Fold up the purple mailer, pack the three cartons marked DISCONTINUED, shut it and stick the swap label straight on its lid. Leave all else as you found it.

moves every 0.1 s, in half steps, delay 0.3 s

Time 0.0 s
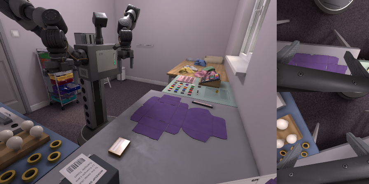C524 R412562397500600500558500581110e356472423 L479558478500600500558500581110e487462542

hold
R500496500 L500496500
R500488500e500488500 L500488500e500488500
R500476500e500476500 L500476500e500476500
R500464503e500464500 L500466500e500464500
R500456503e499458502 L500456503e499458502
R500446500e499454504 L500446503e499454504
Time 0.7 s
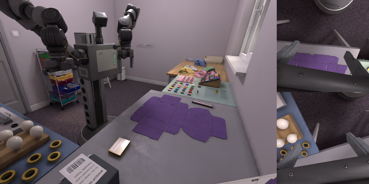C524 R412560397500600500558500581110e356472423 L479556478500600500558500581110e487461542

R500450500e500454503 L500450500e500454503
R500454500e502454501 L500454500e500456500
R500458500e500456500 L500458500e500456500
R500456500e500456500 L500456500e500456500
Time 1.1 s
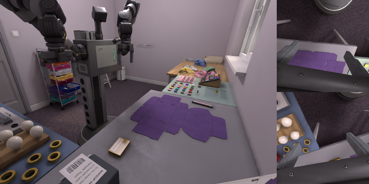C524 R412550397500600500558500581110e356463424 L479546479500600500558500582110e487453543

R500456500e500458500 L500456500e500458500
R500458500e500458500 L500458500e500458500
R500458500e500458500 L500458500e500458500
R500458500e500458500 L500458500e500458500
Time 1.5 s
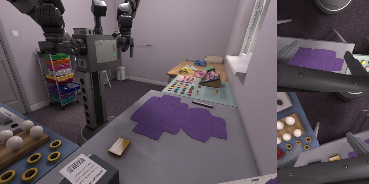C524 R412541397500600500558500581110e356454424 L479537478500600500558500581110e487443543

R500456500e500458500 L500458500e500458500
R500456503e500458500 L500458500e500458500
R500460503e500460500 L500460503e500458500
R500460500e500460500 L500458503e500458500
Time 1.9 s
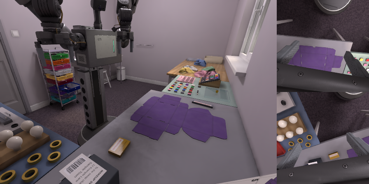C524 R412532397500600500558500581110e356445424 L479528478500600500558500581110e487435543

R500460500e501460498 L500460500e500458500
R500458500e500458500 L500460500e501458498
R500460500e500458497 L500460500e501458498
R500466500e499460494 L500466500e502460497
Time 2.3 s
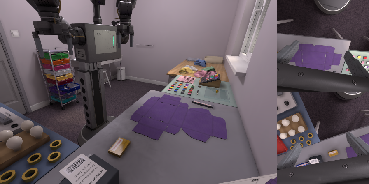C524 R412522397500600500558500581110e356434424 L479518478500600500558500581110e487424543

R499478502e500470493 L500476500e504470495
R500490500
hold
hold
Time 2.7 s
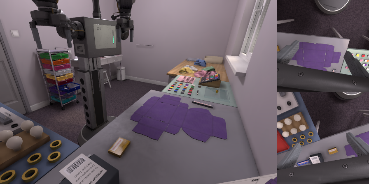C524 R412515397500600500558500581110e356427423 L479511478500600500558500581110e487417542

hold
hold
R500498503500500500460 L528516506497458498460
R500498500500500500460 L556532509495418496460
R502498501500500500460 L569542511495400496460
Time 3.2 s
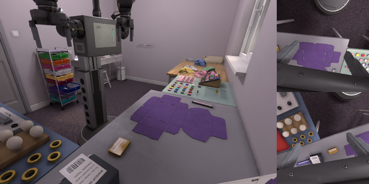C524 R412515397500600500558500581110e357426423 L479511478500600500558500581110e487415542

R504498501500500500460 L570542509494400495460
R502500501500500500460 L567542510492402497460e548524498
R497500500500500500460 L567540510491402496460
R497500500500500500460 L567540510490402497460
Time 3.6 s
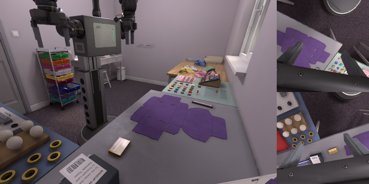C524 R412515397500600500558500581090e356426423 L488516480502600498515502599087e495419542

R500500500500500500460 L567540510488402499460
R502498501500500500467 L569542511487400500467
R502498501 L567542510486400499500
L567542510484400501500e547536507
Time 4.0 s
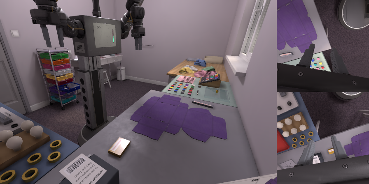C524 R412515397500600500558500581033e356425423 L502525481507600495446508584033e506424542

L567540510484400501500
L566538509484402501500
L567542510482402501500
L568542508480402503500
